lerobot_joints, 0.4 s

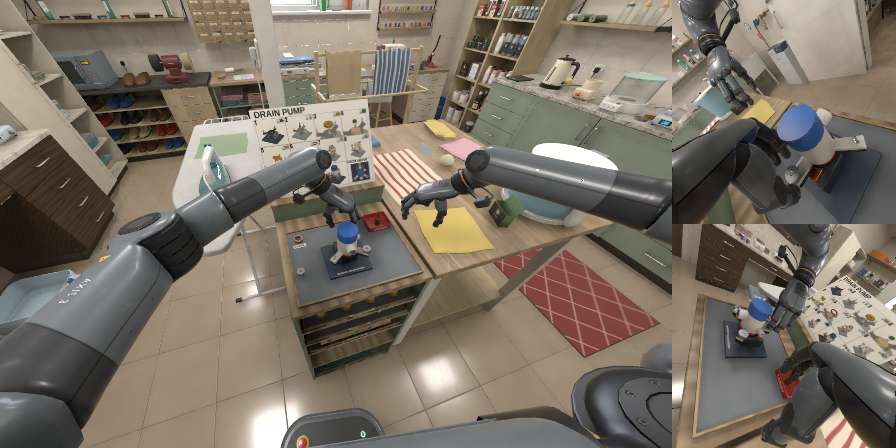R joints 57 88 -63 104 117 -48 -39, 571 -308 165, 1 1 -100, 55 84 1, 70, tips 16 3 124, 27 90 125, 6 90 125, -13 40 67. L joints 74 21 -62 61 103 -68 -57, 614 -78 119, 0 0 -100, 21 98 0, 37, tips 17 -20 123, 26 -73 125, 6 -74 124, -13 -40 66. Torso joints 703. Base. Head -6 46. Camera 131 -9 619, 70 -8 -71, -11 -99 0
{"right_j1.pos": 56.8, "right_j2.pos": 88.2, "right_j3.pos": -62.7, "right_j4.pos": 103.8, "right_j5.pos": 116.8, "right_j6.pos": -47.7, "right_j7.pos": -38.8, "right_grip.pos": 73, "right_thumb_x.pos": 16.4, "right_thumb_y.pos": 3.5, "right_thumb_z.pos": 123.6, "right_index_x.pos": 27.5, "right_index_y.pos": 89.8, "right_index_z.pos": 124.5, "right_middle_x.pos": 5.6, "right_middle_y.pos": 89.9, "right_middle_z.pos": 124.5, "right_ring_x.pos": -13.1, "right_ring_y.pos": 40.3, "right_ring_z.pos": 66.6, "left_j1.pos": 73.6, "left_j2.pos": 21.0, "left_j3.pos": -62.5, "left_j4.pos": 60.7, "left_j5.pos": 103.3, "left_j6.pos": -68.1, "left_j7.pos": -57.3, "left_grip.pos": 39, "left_thumb_x.pos": 16.8, "left_thumb_y.pos": -19.8, "left_thumb_z.pos": 123.4, "left_index_x.pos": 25.9, "left_index_y.pos": -73.5, "left_index_z.pos": 124.6, "left_middle_x.pos": 5.6, "left_middle_y.pos": -73.6, "left_middle_z.pos": 124.3, "left_ring_x.pos": -13.1, "left_ring_y.pos": -40.4, "left_ring_z.pos": 66.4, "t1.pos": 702.7, "forward.pos": 0.0, "left.pos": 0.0, "turn_left.pos": 0.0, "pan.pos": -6.4, "tilt.pos": 45.5}

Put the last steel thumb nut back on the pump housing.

{"right_j1.pos": 56.8, "right_j2.pos": 88.4, "right_j3.pos": -62.7, "right_j4.pos": 103.8, "right_j5.pos": 116.9, "right_j6.pos": -47.9, "right_j7.pos": -38.8, "right_grip.pos": 73, "right_thumb_x.pos": 16.5, "right_thumb_y.pos": 3.5, "right_thumb_z.pos": 123.6, "right_index_x.pos": 28.0, "right_index_y.pos": 89.9, "right_index_z.pos": 124.5, "right_middle_x.pos": 5.6, "right_middle_y.pos": 90.1, "right_middle_z.pos": 124.5, "right_ring_x.pos": -13.2, "right_ring_y.pos": 40.3, "right_ring_z.pos": 66.7, "left_j1.pos": 72.1, "left_j2.pos": 35.3, "left_j3.pos": -67.1, "left_j4.pos": 81.8, "left_j5.pos": 94.5, "left_j6.pos": -55.5, "left_j7.pos": -26.8, "left_grip.pos": 40, "left_thumb_x.pos": 17.0, "left_thumb_y.pos": -19.1, "left_thumb_z.pos": 123.4, "left_index_x.pos": 25.7, "left_index_y.pos": -74.0, "left_index_z.pos": 124.1, "left_middle_x.pos": 5.6, "left_middle_y.pos": -73.9, "left_middle_z.pos": 124.3, "left_ring_x.pos": -13.2, "left_ring_y.pos": -40.4, "left_ring_z.pos": 66.6, "t1.pos": 701.4, "forward.pos": 0.0, "left.pos": 0.0, "turn_left.pos": 0.0, "pan.pos": -6.5, "tilt.pos": 45.5}
